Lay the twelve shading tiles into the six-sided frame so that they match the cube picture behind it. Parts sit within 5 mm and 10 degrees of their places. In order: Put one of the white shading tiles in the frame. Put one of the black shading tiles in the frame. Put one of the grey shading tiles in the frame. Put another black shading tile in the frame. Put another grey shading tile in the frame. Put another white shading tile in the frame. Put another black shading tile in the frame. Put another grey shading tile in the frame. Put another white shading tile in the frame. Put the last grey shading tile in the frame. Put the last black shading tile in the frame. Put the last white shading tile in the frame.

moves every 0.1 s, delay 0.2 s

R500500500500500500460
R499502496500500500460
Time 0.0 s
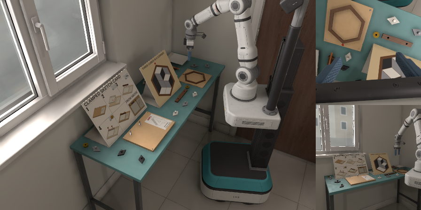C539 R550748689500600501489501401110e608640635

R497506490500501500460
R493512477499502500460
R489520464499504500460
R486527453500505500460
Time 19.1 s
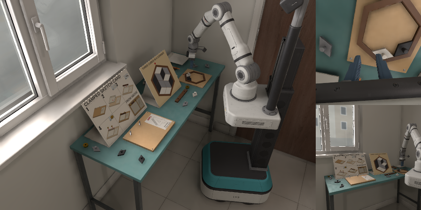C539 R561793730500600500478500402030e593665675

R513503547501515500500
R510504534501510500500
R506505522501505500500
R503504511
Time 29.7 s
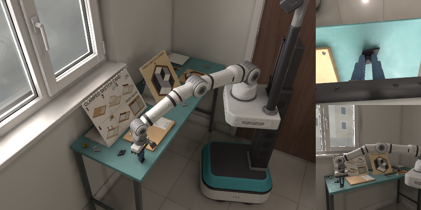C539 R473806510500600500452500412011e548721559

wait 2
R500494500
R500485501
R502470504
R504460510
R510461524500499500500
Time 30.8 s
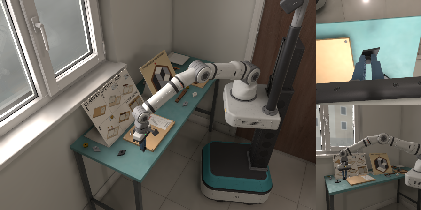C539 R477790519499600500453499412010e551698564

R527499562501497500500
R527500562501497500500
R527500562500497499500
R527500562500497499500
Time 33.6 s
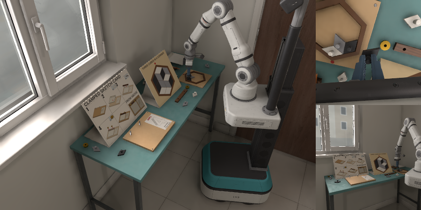C539 R553788695500600499487499401010e590654656

R515518538
R509518523501499499500
R504514511
R500508503
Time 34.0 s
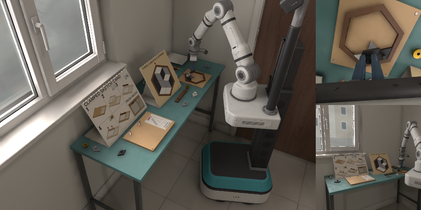C539 R561792716500600499489499401010e593660669

hold
hold
R500500500
R500501500
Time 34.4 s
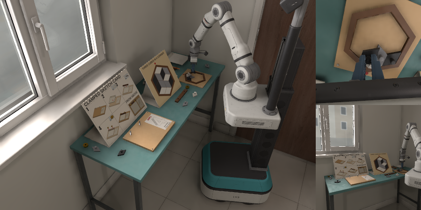C539 R562796718500600500490500400010e592663672

R500506500
R500511501500499500500
R500514501
R500514500
R500512499
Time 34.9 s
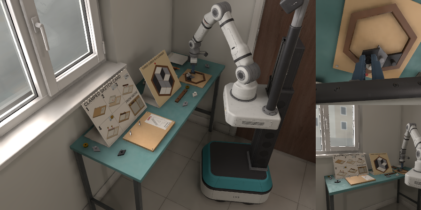C539 R562799718500600500491500400010e591665673

R500509499
R499505500
R499503500
R499501500
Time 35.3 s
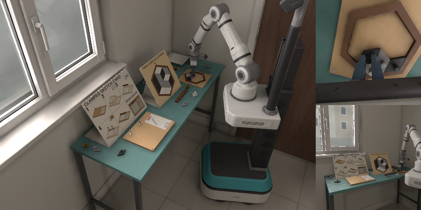C539 R562804718500600500491500400010e590668676

hold
hold
R500500500500500500510
hold
hold
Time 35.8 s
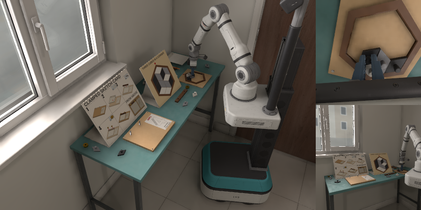C539 R562805718500600500491500400010e589668676

hold
R500496500
R500490500
R503482503
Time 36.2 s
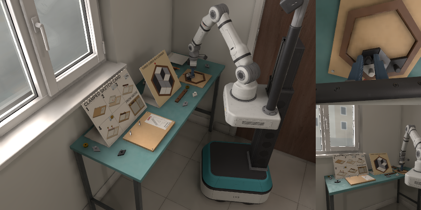C539 R562805718500600500491500400020e589668676

R508476508500501500500
R517475519500505500510
R527481531500509500500
R536490541499513500500
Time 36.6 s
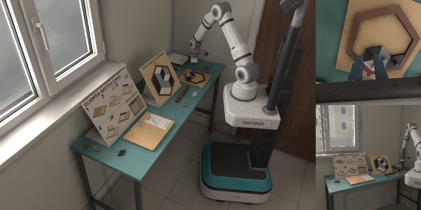C539 R564797721500600500490500401020e592664674

R541496545499516500500
R541500546500517500500
R540501545501517500500
R536502540501514500500
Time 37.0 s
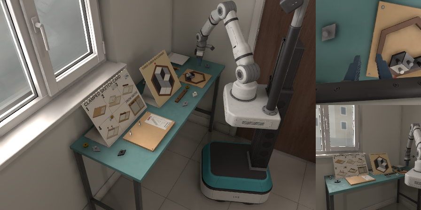C539 R579793737500600499471499404030e601665679

R530503534500511500500
R522504525500507499500
R514505516500504499500
R507504508
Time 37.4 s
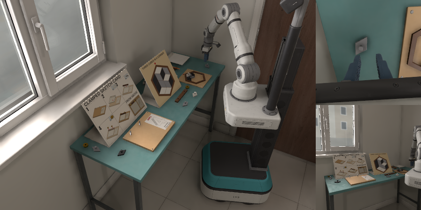C539 R592794753499600499454499411030e610670687

R503502503501501500500
hold
hold
hold
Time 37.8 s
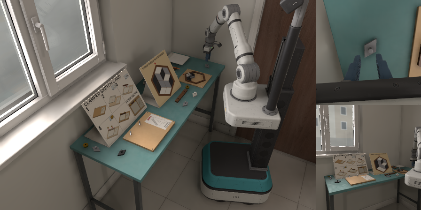C539 R595795756500600500451500413030e611673690

R500505499
R500512498
R500521497
R500525497500500500470
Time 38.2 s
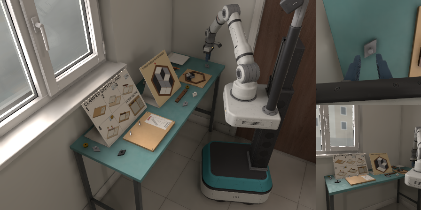C539 R595796756500600500451500413030e611673690

R500522496
R500514498
R500507499
hold
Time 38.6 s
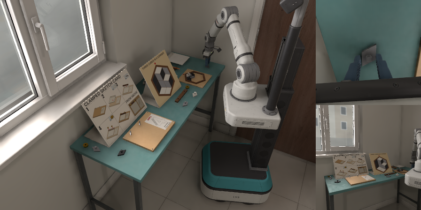C539 R595806754500600500451500413021e610678694

hold
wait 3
R500492500
R499484499500499500500
R495474495500495500500
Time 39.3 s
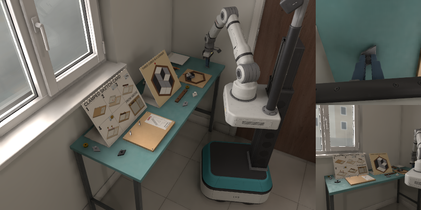C539 R595806754500600500451500413010e610678694

R490471489500490500500
R479474480500479500500
R470482471500468500500
R466491467499461500500
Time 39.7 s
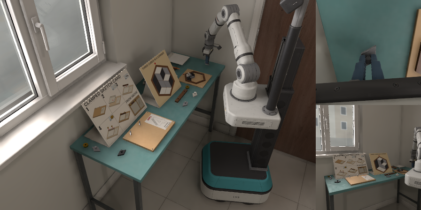C539 R593797752500600500457500410010e610673689

R467497467499459500500
R468501467499459500500
R468502467500461501500
R471504470500467501500
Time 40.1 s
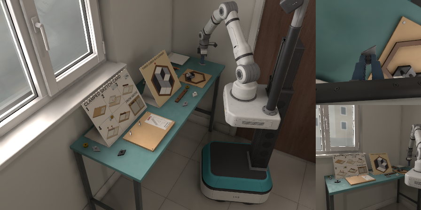C539 R579793738501600500514500401010e602665680

R475506475500474501500
R483508483500483500500
R490508490500491500500
R496506496
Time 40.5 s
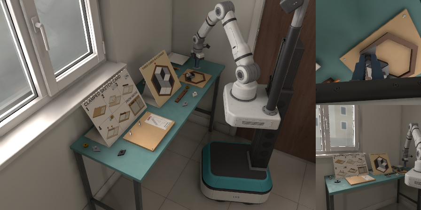C539 R569794728500600500552500415010e597664676

R499502499499499500500
hold
R501500500500500500500
hold
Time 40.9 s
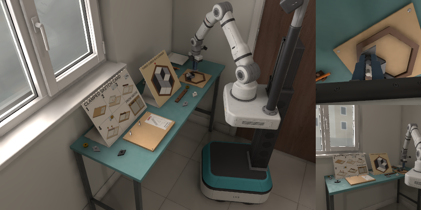C539 R566797725500600500559500419010e594665676

R500500500
R500500500
R500505499
R501510499
R500513499
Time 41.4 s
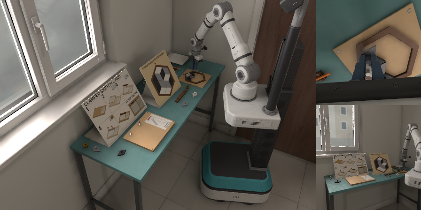C539 R566797725500600500559500419010e594665676

R500513500
R500512500
R500510501
R499506501
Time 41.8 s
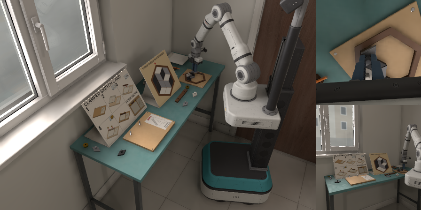C539 R566802725500600500559500419010e593668678

hold
R499500500
hold
hold
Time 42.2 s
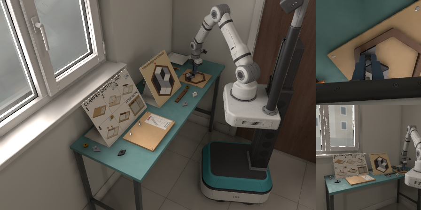C539 R566804725500600500559500419010e592669679

hold
R500500500500500500510
hold
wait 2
R500497500
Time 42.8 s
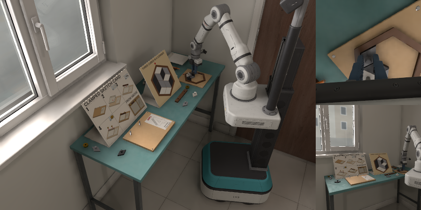C539 R566804725500600500559500419020e592670679

R500490500
R496482500
R488474499
R473475498500501500510
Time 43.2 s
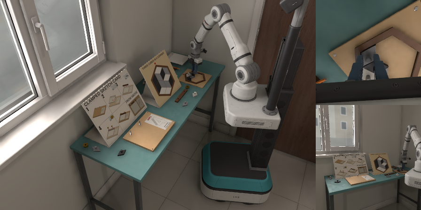C539 R566802725500600500559500419020e593669679

R456481497
R445491496500501500500
R440497496500501500500
R443501496
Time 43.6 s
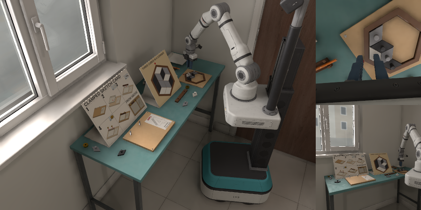C539 R550793724500600500558500419030e587667673

R451503496
R465505497
R478505498500501501500
R489504499
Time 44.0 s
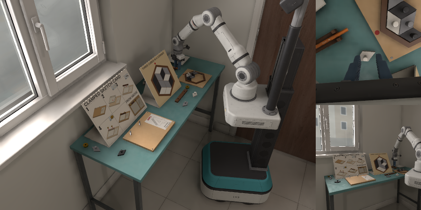C539 R531794722501600500557500418030e578672671

hold
hold
R500500500
hold
R500503500
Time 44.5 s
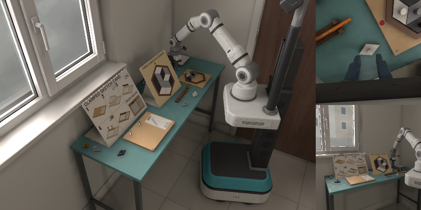C539 R527795722500600500557500418030e575675671

R501508500
R501516500
R501524500
R501525500500500500470
R501519500
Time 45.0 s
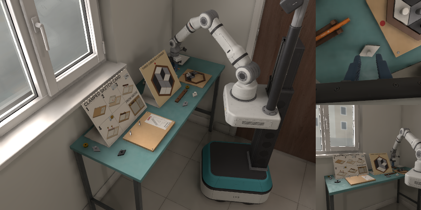C539 R527798722500600500557500418030e574677672

R501510500
hold
hold
hold
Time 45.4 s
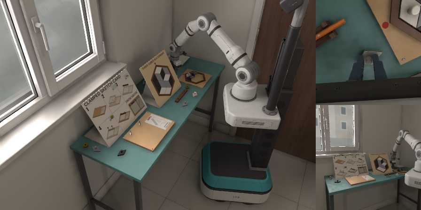C539 R527806722500600500557500418012e572681675

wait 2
R500493500
R501484500
R506474499500505500500
R513471498500511499500
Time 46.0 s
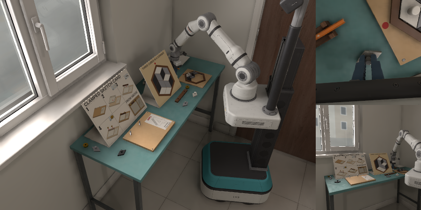C539 R527806722500600500557500418010e572681675

R525475497500522499500
R536482497499533500500
R541490497499540500500
R540495497500542500500
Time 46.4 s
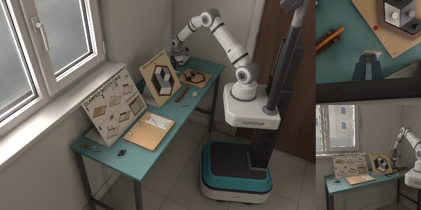C539 R532795721500600501543500410010e577673671

R537499496500542499500
R538500496500542499500
R539501497500541499500
R539503496500540500500
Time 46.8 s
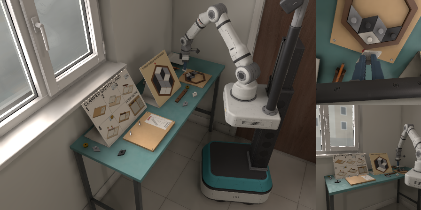C539 R550793720500600500479500402010e588664671

R536505496500535500500
R532506497500528499500
R522507498500518499500
R513508499500510500500
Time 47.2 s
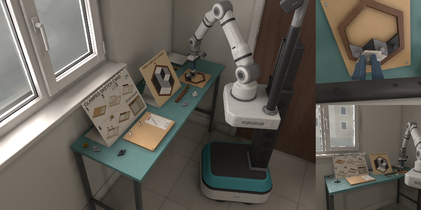C539 R566794718499600500432500426010e595661671

R505506499500504500500
hold
hold
hold
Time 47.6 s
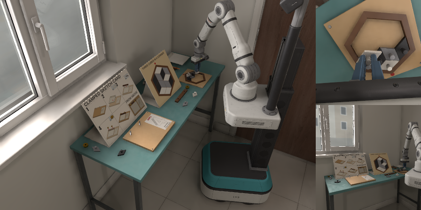C539 R571797718500600500423500436010e596661673

R499505501
R499510501500501500500
R499514500
R500514500
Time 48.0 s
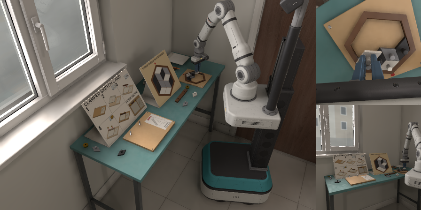C539 R570797718500600500423500436010e596662673

R500512500
R500509501
R499506501
R499503501
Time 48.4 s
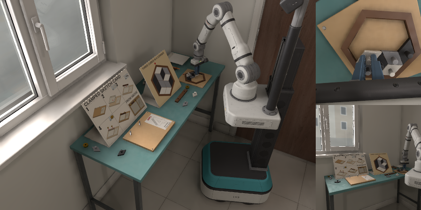C539 R570803718500600500423500437010e594665676

hold
hold
R500501500500500500510
hold
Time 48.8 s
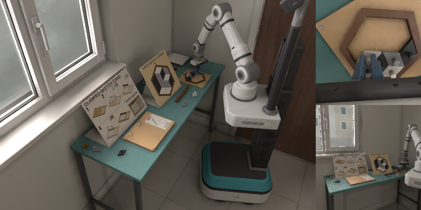C539 R570805718500600500423500437010e594666677

hold
hold
R500496500
R500489500
R498477497
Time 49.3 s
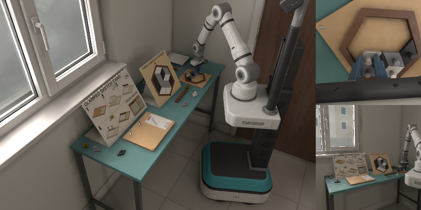C539 R570805718500600500423500437020e594667677

R495465493500499500500
R488463481501498501510
R478470466501497501500
R470482453501496501500
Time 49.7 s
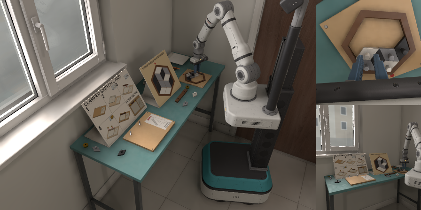C539 R569796717500600500423500436020e596661672

R465492446501495501500
R464498443501494502500
R464500443502494502500
R464500443502494502500
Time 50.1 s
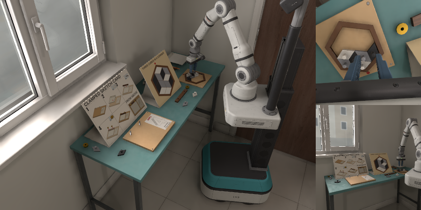C539 R556788697498600503427500432030e591652655

R463500442501493502500
R463500442501493503500
R464500442501493503500
R463500443502492503500
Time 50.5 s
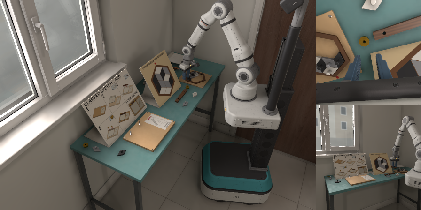C539 R543788677496600505433501426030e586651645

R463500443502492503500
R462501442501492503500
R463501442501491504500
R463501442501491504500
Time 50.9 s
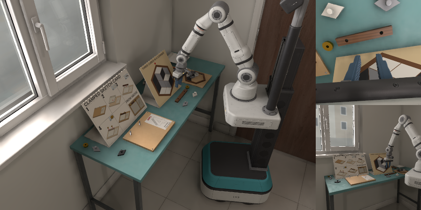C539 R529788653492599507441501419030e580651632

R462500442502491504500
R462500442501492503500
R463501442501491503500
R463501443501491504500
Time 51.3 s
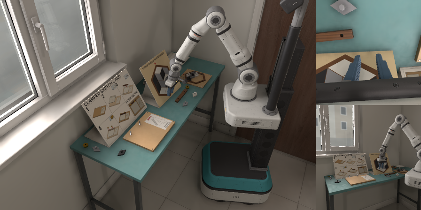C539 R512788626485599509452501412030e572654616

R463500442501491504500
R462500442501492504500
R462501442501492504500
R463501443501492504500
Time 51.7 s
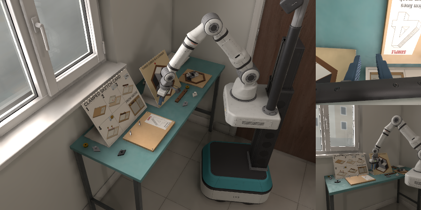C539 R497788603480598509463501407030e566659604

R463500443500492504500
R463500443500492503500
R463500442500492503500
R463500442500492504500
